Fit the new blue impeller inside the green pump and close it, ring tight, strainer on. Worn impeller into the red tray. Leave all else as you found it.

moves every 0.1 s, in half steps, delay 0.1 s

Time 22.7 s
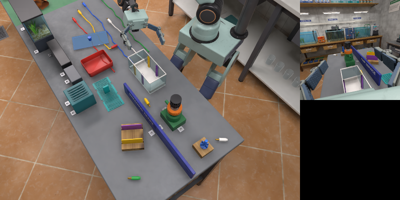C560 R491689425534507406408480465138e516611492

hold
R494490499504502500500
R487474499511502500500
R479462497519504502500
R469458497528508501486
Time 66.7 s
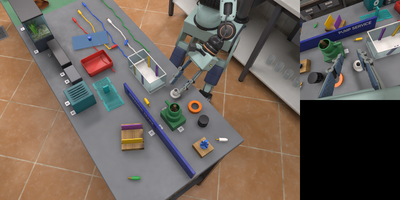C560 R523707388441571461445500583043e563599482

R495436432497482503500
R495448432497482503500
R497470442497484503500
R500494456497490503500
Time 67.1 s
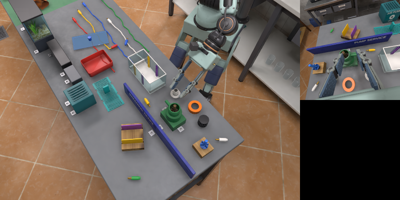C560 R522695374446569452434500575041e562599481

R499512473497494503500
R500522485
R500518496
R500506500500498500500
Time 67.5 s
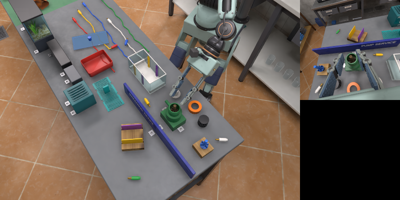C560 R522697369447568449431500572041e560601477

hold
R500500500500500500500
hold
R498504499500500500496
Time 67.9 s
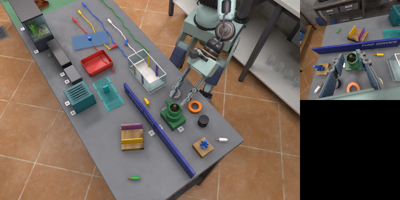C560 R522698368447568449430500572041e560601477

R494516495
R488532488500500500489
R485538485
R488532488
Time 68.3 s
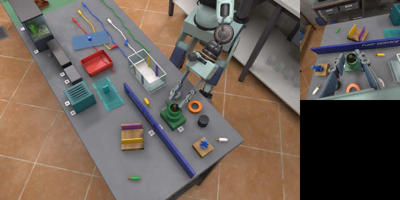C560 R520702367447568449430500572029e557603472

R494516493
R499506497
hold
R500500500500500500471
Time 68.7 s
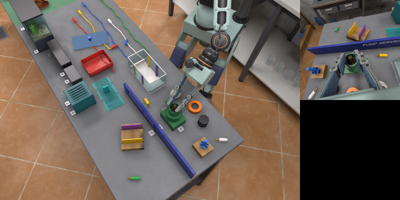C560 R519706365447567449430500572030e556603470

hold
hold
hold
hold
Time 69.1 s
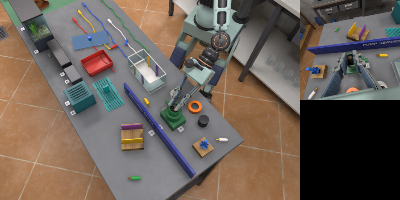C560 R519706365447567449430500572011e556603470

hold
hold
hold
hold
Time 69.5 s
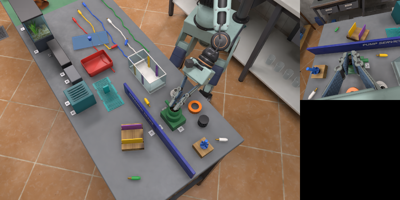C560 R519706365447567449430500572011e556603470

hold
R502498501
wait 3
R500476500
R500448500
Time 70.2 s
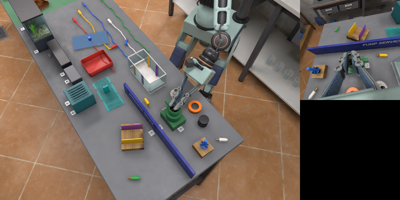C560 R519705366447568449430500572011e557603471

R500424500
R498418499
R494428504
R486448511
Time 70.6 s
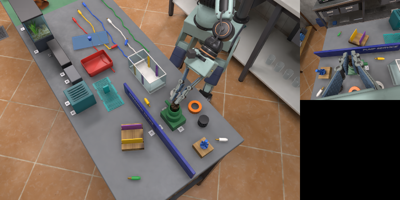C560 R519689366447568449430500572011e561600479

R465466528498504499500
R447478546494512493500
R434488560481536474500
R427496566468562455500
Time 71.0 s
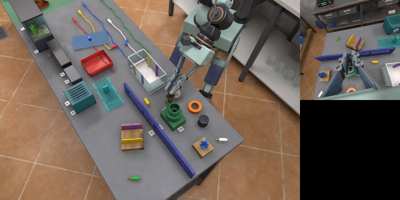C560 R510682373447568450436506576011e564598487

R424504567462576448500
R424506567461580450500
R426508568460582452500
R426510568462584452500
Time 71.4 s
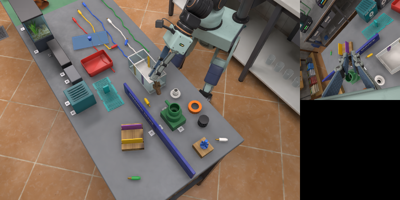C560 R494683388448575458495546589011e564598491

R427512566463586455500
R425514565461588459500
R426514568462590461500
R426514568463590464500
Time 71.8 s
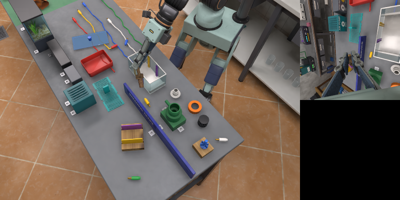C560 R478686402451581468561558553011e561598490

R427518566463590466500
R427520566464592469500
R429520567465594471500
R428520564468594475500
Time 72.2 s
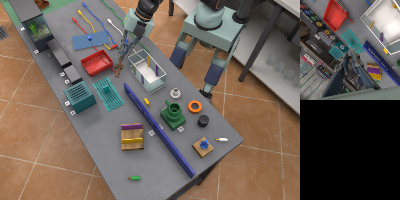C560 R462690417454586478589543484011e554599488

R430524565467596476500
R430526565468596479500
R430530563469596482500
R436534559472592485500
